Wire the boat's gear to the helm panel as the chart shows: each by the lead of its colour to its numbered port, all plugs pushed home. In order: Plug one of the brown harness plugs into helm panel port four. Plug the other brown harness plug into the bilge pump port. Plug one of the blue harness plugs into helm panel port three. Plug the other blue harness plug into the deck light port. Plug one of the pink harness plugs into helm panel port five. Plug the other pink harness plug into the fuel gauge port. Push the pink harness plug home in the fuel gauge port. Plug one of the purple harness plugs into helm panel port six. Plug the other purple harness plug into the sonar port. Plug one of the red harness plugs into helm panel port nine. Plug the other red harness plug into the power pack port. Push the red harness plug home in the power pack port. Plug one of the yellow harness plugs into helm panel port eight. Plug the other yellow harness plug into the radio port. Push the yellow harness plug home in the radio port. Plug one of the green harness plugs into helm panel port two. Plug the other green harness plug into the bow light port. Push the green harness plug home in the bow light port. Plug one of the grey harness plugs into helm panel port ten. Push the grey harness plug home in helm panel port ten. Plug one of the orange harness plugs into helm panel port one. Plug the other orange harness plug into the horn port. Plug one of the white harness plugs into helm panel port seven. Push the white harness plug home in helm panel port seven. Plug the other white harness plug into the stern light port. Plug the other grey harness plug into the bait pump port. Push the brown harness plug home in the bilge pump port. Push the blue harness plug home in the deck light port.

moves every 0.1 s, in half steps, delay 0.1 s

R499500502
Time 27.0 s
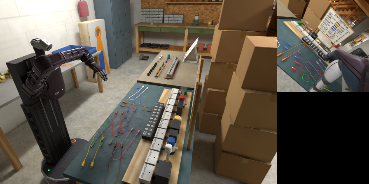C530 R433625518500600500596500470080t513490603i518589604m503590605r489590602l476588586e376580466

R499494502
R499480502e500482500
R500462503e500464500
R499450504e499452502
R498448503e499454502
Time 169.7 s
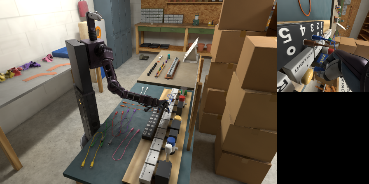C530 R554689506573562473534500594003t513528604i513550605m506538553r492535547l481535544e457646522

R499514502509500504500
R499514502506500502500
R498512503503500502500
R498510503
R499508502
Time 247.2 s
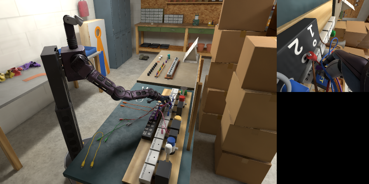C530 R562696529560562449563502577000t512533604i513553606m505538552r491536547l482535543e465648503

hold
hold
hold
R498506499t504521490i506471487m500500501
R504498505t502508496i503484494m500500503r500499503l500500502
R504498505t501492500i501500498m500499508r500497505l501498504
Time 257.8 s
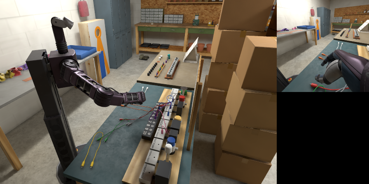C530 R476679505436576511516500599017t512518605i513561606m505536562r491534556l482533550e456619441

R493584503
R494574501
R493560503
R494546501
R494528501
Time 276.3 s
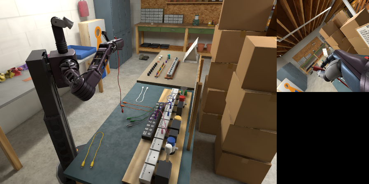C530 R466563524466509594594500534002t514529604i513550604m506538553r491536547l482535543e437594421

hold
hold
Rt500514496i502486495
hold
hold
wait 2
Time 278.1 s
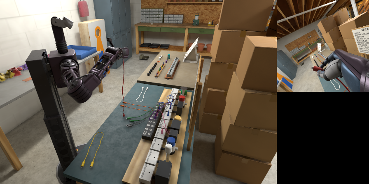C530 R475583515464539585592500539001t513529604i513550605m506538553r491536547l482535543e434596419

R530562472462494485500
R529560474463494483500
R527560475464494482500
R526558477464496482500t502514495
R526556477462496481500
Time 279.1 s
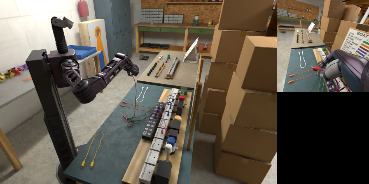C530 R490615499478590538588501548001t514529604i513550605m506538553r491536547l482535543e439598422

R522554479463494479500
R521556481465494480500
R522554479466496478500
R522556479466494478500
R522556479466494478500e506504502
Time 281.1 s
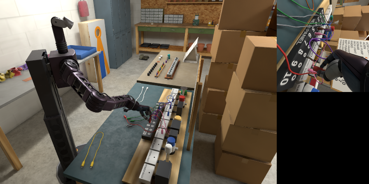C530 R518683470550562440577501564001t514530604i513550605m506538553r491536547l482535543e448621433

R503530495
R501512498
R499502502
hold
hold
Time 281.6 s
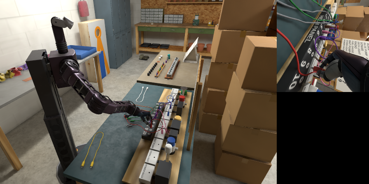C530 R519689469551561439577500564001t514530604i513550605m506538553r491536547l482535543e448623434

hold
hold
R498498499
R498496499
hold
R499498502
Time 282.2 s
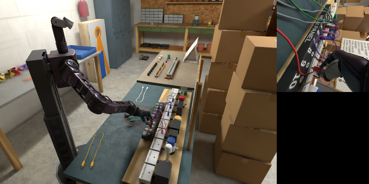C530 R519688468551561439577500564001t514530604i513550605m506538553r491536547l482535543e448622434

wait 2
R498502503504500501500
R499506504509500501500
R498510503509500501500
R498512503507500500500
R498510503
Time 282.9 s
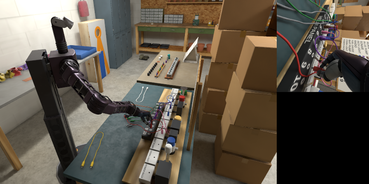C530 R519690469550565443577497564001t514530604i513550605m506538553r491536547l482535543e447623434

R499510502
R499508502
R499508502
hold
hold
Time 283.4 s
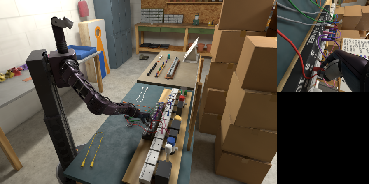C530 R519693469551565443577496564001t513530604i513550605m506538553r491536547l482535543e447624434

hold
R498506499t502522491i504479491
R497512498t503525489i505476489
R495514497t503525488i505476488
R493516495i505474487
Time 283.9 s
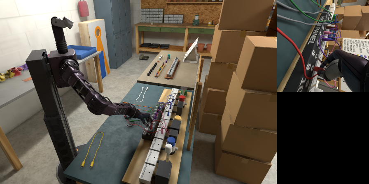C530 R519693469551565443577496564000t512532603i513551605m506538553r491536547l482535543e447625434

R495518494t504524488
R495518494
R495518494
R496516495
hold
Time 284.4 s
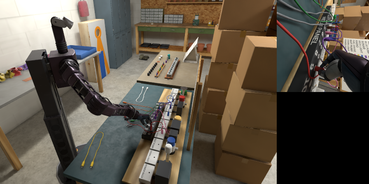C530 R518695469551565444576495564000t512533603i513551605m506538553r491536547l482535543e447626435

R497512493
hold
hold
R502504497t504520491i504476489
R506498499t503507497i502488495m500499504r500499503l500500502
R506498499t502492501i500503500m500498505r500497505l501497504
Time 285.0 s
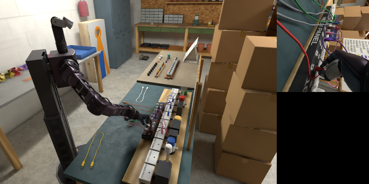C530 R518695469551565444576496564000t512532603i514551605m506538553r491536547l482535543e447626435

R504500501t501488501i499508500m499500506r500499504l501498506
Rt500488501i499509501m499500505
Rm500500504r500500502l500500503
Rt500497500
Ri499500500m500500502r500500502
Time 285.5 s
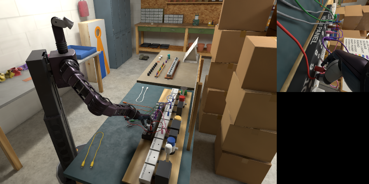C530 R519695468550565443577497564016t513519604i513560606m505536562r492534553l482533549e447626435

Ri500499500r500500502
R498498503
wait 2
R499500502
hold
R495492507t500499501i500501500
R486478517
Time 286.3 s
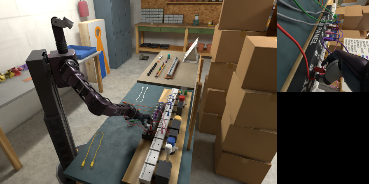C530 R519695469550565443577497564016t513519604i513559606m505536563r492534555l482533550e447626435

R475464529t500499500
R467454536
R463450538500500503500
R463448535504502505500e501476491
R464456533512504511500e501476491
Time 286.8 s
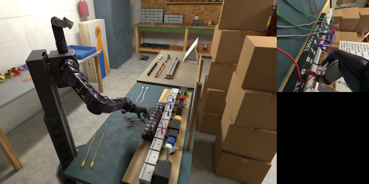C530 R511684477549567444577497564018t513518604i513560606m505536563r492534555l482533550e447622433

R464474531522504518500e499480492
R466490530528506523500
R467496528530506524500
R470500525529506525500
R473504525531506525500
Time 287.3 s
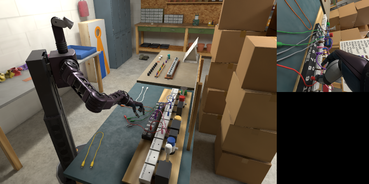C530 R501681486531587462581498559018t513518604i513560606m505536563r492534555l482533550e446618430

R474504523531506525500
R475504521533506523500
R475504521531506522500
R475506521531506522500
R476506520533506523500
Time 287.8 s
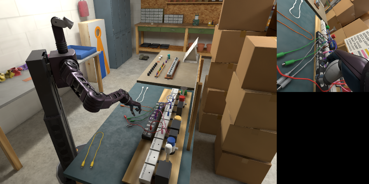C530 R495683491512598484584498554018t513518604i513560606m505536563r492534555l482533550e444615428

R477506518534508522500
R476506520534508522500
R474508519532506520500
R474510519532506520500
R476512520533506519500
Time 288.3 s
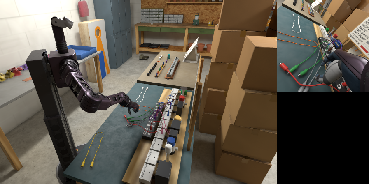C530 R488685497492598516588499548018t513518604i513560606m505536563r492534555l482533550e441614426

R476516520535506520500
R474518519533508519500
R474522519533508519500
R473526520534506517500
R473528520534506517500
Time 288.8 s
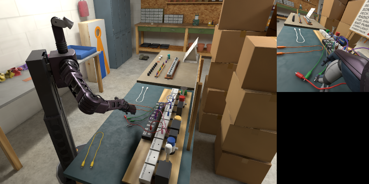C530 R482690502480588543590500543018t513518604i513560606m505536563r492534555l482533550e440617425

R476530520531506515500
R477534518523506512500
R477538518514504508500
R482530514
R490514507503500500500
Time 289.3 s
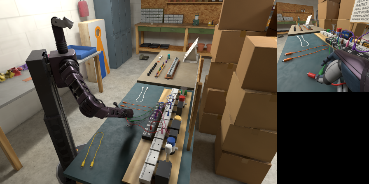C530 R477698507474577559592500540018t513518604i513560606m505536563r492534555l482533550e439624427

hold
hold
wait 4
R499502502
hold
R498500503
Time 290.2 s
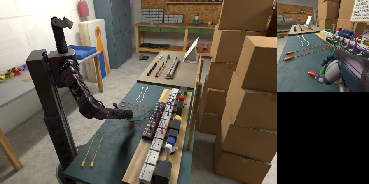C530 R476698507474576559592500540018t513518604i513560606m505536563r492534555l482533550e439624427

hold
R497500505498500499500t500501500i500498499
R492512514492502497500i500499500
R488522523485504494500e464558506
R487530525480506493500
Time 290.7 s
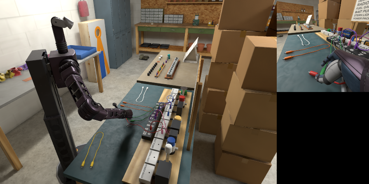C530 R475701509476580555592500539016t513519604i513559606m505536563r492534555l482533550e435631428

R490530525483506493500t500503500i500496500
R492530519489504495500t500504500i500494500
R494528513t500504500i500494500
R497518508t500504500i500494500
Rt500504500i500494500
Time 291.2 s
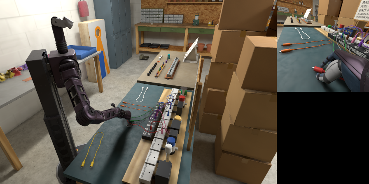C530 R474708513481585549593500536009t513523604i513553606m505536563r492534555l482533550e430641431

R499500502i501493500
Rt500504500i501493499
Rt500501500i501497499
Rt500507498i501492497m500500499r500500499
Rt501514496i502487495m500500497r500500497l500500498
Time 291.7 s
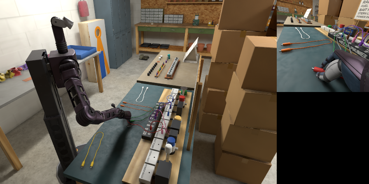C530 R474708513481585549593500536004t513525605i514548606m505536563r492534555l482533550e430641431

Rt502517494i503484493
Rm500500497l501500498
Rt502516494i501483493m500500497r500500498l501501498
Rt503516495r500500498
Rt505515495i496483493m500500497r500500498l500500498
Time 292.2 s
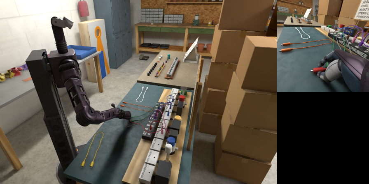C530 R474708513481585549593500536000t510528603i522545605m505537558r492534551l482534547e430641431

Rt504514495i494486493r500500498l500500498
Rt505515495i496484493m500500497r500500498
hold
Ri501482492m500500498r500501498l500501498
hold
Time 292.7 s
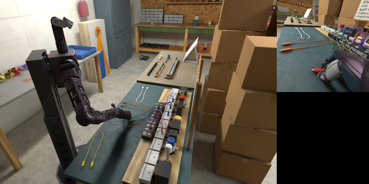C530 R474708513481585549593500536002t510526604i514547606m505537554r492534549l482534544e430641431

hold
Rm500501499r500501499
R499492502
R500476500
R501454491496500499500
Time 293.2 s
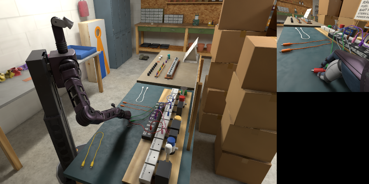C530 R474706513481585549593500536003t510526604i515546606m505538553r492535547l482535543e430639431

R506432477491500496500
R513422460485498494500
R518422444479498492500
R524432429475496490500
R527450414472496487500
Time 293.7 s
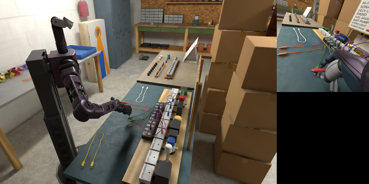C530 R478688501486592536593500537003t510526604i515546606m505538553r492535547l482535543e432621422

R527468406471496489500
R530478403469496488500
R531484402468496487500
R531488402464496484500
R531488402464496484500
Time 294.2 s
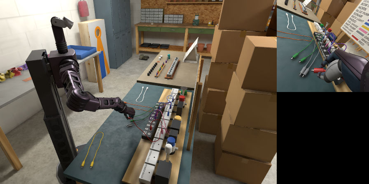C530 R485683475496600509591500540003t510526604i515546606m505538553r492535547l482535543e430604417

R530488403464496484500
R531488402466496483500
R528490405466496483500
R528488405464496482500
R528488405464496482500
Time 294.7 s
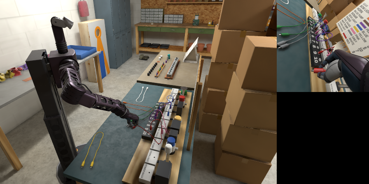C530 R494680448511597479590500544003t510526604i515546606m505538553r492535547l482535543e427594416

R530488403466496483500
R530490403466496483500
R531490402466496483500
R531490402467498484500t506517494r499501500
R531490402468498482500
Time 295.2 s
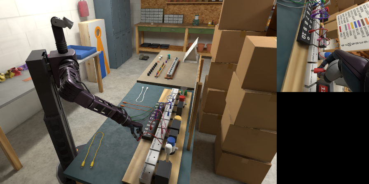C530 R502677422525584452588500547003t510526604i515546606m505538553r492536547l482535543e426592416

R530490399468496482500
R530496403472496485500
R528508405474498484500
R526526415478498487500
R522544435483498490500
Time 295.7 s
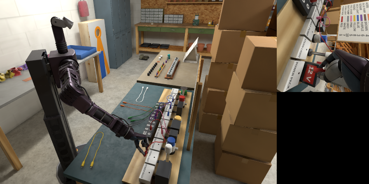C530 R510678396537566435587500549003t511526604i515546606m505538553r491536547l482535543e427599416

R515554459487498494500t503517495
R507552480
R501538491
R500520497
R500506500
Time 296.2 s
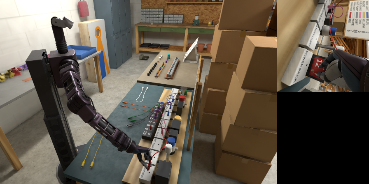C530 R512688389540562432586500550003t510526604i515546606m505538553r491536547l482535543e430611418

hold
hold
hold
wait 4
R499498504503502492500
R501498506506502487500
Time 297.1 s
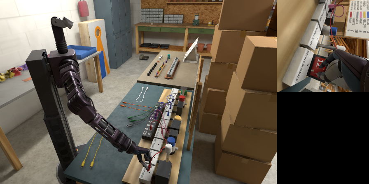C530 R512688389540561432587498550003t510526604i515546606m505538553r491536547l482535543e430612419

R501498506511500481500
R499498504513498478500
R498500506515498479500
R499500504513500482500
R499498504509500487500
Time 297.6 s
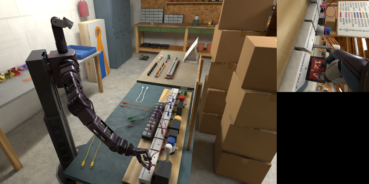C530 R513689390551561439585478549003t510526604i515546606m505538553r491536547l482535543e430615419

R499498504505500489500
hold
hold
hold
R499504502503500500500
R500510500507500500500
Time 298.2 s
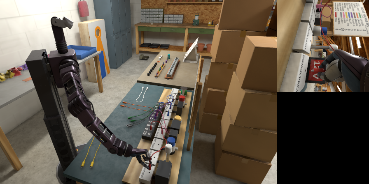C530 R513689390554560441583473548003t510526604i515546606m505538553r491536547l482535543e430617419

R500514500
R499512502503500500500
R498512503
R499510502
R499508502
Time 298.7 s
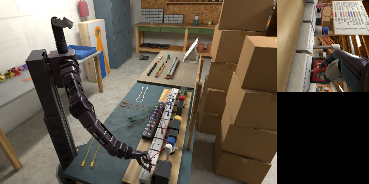C530 R513692389554562443583471547003t510526604i515546606m505538553r491536547l482535543e430620421

R500506503
R499504504
Rt506517494
hold
R499500502
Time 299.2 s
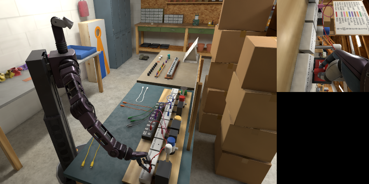C530 R513693390554562443583471547002t508527604i515546606m505538553r491536547l482535543e430622421

Rt507519493i502480491
R499506502t507521493i502479490
R497510500i503478490
R497514500t508521492
R497516500
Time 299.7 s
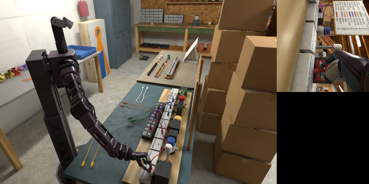C530 R513694389554562443583471547002t508527604i514547606m505538553r491536547l482535543e431623422

R497516500
R497518500
R497518500
R497518500t510518494i505476489
R497518500
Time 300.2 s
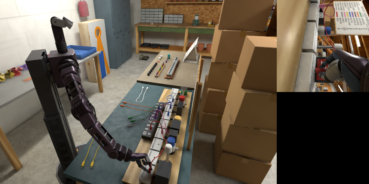C530 R512695389555561443583470547001t507529603i513548607m505538553r491536547l482535543e431625423

hold
hold
R499506502t505508498i502487496
R500498503t500499500i500499500
R502496501t500498500i500502500
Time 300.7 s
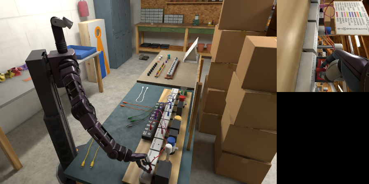C530 R512695389554561443583471547001t507529603i513549607m505538553r491536547l482535543e431624422

Rt500496500i499503499
Rt502490500i499512498m500500502r500500501l500500501
Rt504488501i499513498m500500504r500500503l501498502
Rt505494501i500508499m500499503r500498505l500498504
Rt504500501i501501500m500499506r500499503l500499503
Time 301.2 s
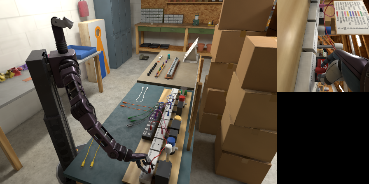C530 R512695389554562443583471547018t509518604i512561605m505537556r491536549l482534544e430623422

R497496505i500498500m500499506r500499504l500500502
R494490508i500498500m500500505r500499504l501500501
R490486510m500500502l501500501
R490488510l500500501
R491490509i500499500l500500501
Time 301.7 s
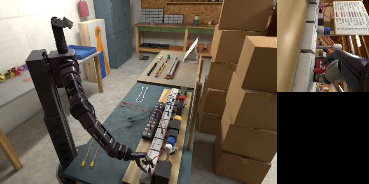C530 R511694390554562443583471547016t512520605i513560605m505536562r491534555l482533548e430620420

R495494507l500500501
Rl501500501
Rl501500501
hold
R500500503499500504500l500500501
R503500500496500509500
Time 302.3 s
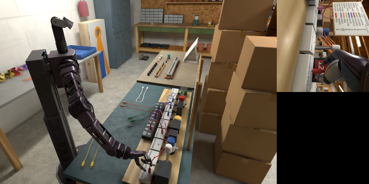C530 R511693390553562443584472547015t512520605i513560605m505536562r491534555l482533549e429619420

R505498496492500514500
R508500496490500517500
R508500496489500519500
R507500497488500516500
R504498498491500513500
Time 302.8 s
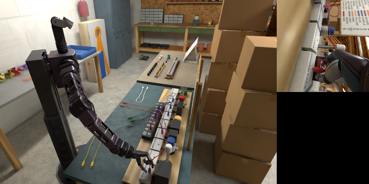C530 R512693388544564438586488549015t512520605i513560605m505536562r491534555l482533550e431618420

R503500500495500511500
hold
hold
hold
Rt501505500i500496500
hold
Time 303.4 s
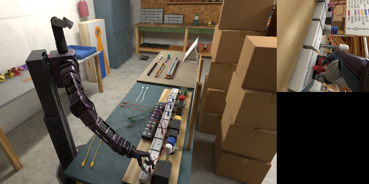C530 R513694388541565436587493549014t512521605i513559605m505536562r491534555l482533550e431617420

Rt500505500i500496500
Rt500504500i500496500
Rt500504500i500496500
Rt500504500i500495500
Rt500505500i500495500
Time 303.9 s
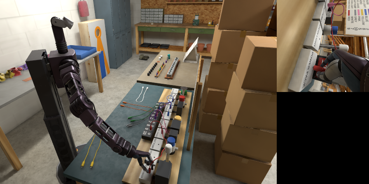C530 R513694388541565436587493549004t513527605i513553605m505536562r491534555l482533550e431617420

Rt500501500i501495500
Rt500504499
Rt501512496i502489496m500500499r500500498l501500499
Rt502518494i503483494m500500497l501500498
Rt502519493i503482493r500500497
Rm500500497l501500498
